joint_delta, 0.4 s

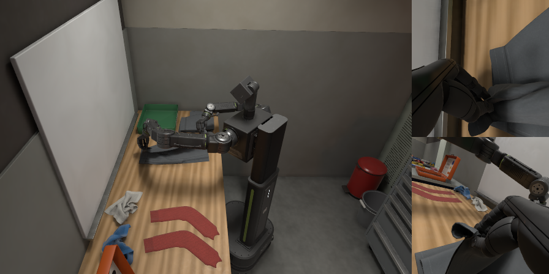R joints 62 41 -72 103 131 -54 -45, 397 9 151, -41 45 -79, 7 88 47, 0, tips 12 30 104, 18 41 105, 3 43 108, -11 39 102, -24 40 92. L joints 96 45 -112 74 74 -63 29, 619 343 86, -27 30 -92, -96 0 28, 0, tips 14 -27 104, 18 -40 105, 4 -37 105, -11 -38 102, -24 -40 92. Torso joints 684. Base. Camera -645 1173 1254, 53 -61 -59, -74 -67 2

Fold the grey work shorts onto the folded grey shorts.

R576477463607417582658500t506539477i496477487m501484490r500500499 L517585500583481517511500t505460477i497522487m501509493r500500500l500500500 B500500500
